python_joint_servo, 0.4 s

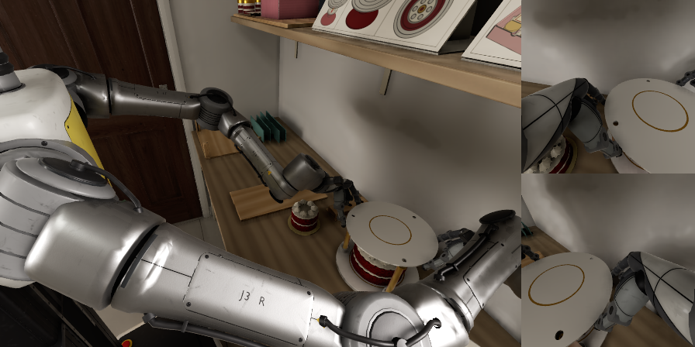R joints 46 49 -25 53 97 -62 -12, 759 -420 162, -11 54 -84, 98 22 1, 58, tips 10 0 134, 16 102 135, 7 47 79, -11 44 70. L joints 77 10 -96 77 26 -60 141, 700 -212 167, 18 -49 -86, -95 -32 -1, 58, tips 10 0 134, 15 -102 135, 7 -47 79, -11 -44 70. Torso joints 806. Base. Camera 177 -530 709, 44 69 -58, 84 -55 -2
right.servo_j([0.798, 0.853, -0.442, 0.921, 1.687, -1.088, -0.208])
right.gripper.move(0.058)
right.move_thumb(0.010, 0.000, 0.134)
right.move_index(0.016, 0.102, 0.135)
right.move_middle(0.007, 0.047, 0.079)
right.move_ring(-0.011, 0.044, 0.070)
left.servo_j([1.348, 0.173, -1.670, 1.348, 0.458, -1.045, 2.452])
left.gripper.move(0.058)
left.move_thumb(0.010, 0.000, 0.134)
left.move_index(0.015, -0.102, 0.135)
left.move_middle(0.007, -0.047, 0.079)
left.move_ring(-0.011, -0.044, 0.070)
torso.move(0.806)
base.move(0.000, 0.000, 0.000)

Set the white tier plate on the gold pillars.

right.servo_j([0.797, 0.830, -0.432, 0.878, 1.693, -1.084, -0.252])
right.gripper.move(0.057)
right.move_thumb(0.009, 0.001, 0.134)
right.move_index(0.017, 0.101, 0.135)
left.servo_j([1.327, 0.160, -1.677, 1.322, 0.438, -1.030, 2.456])
left.gripper.move(0.057)
left.move_thumb(0.011, 0.000, 0.134)
left.move_index(0.016, -0.101, 0.135)
left.move_middle(0.007, -0.047, 0.078)
left.move_ring(-0.011, -0.043, 0.070)
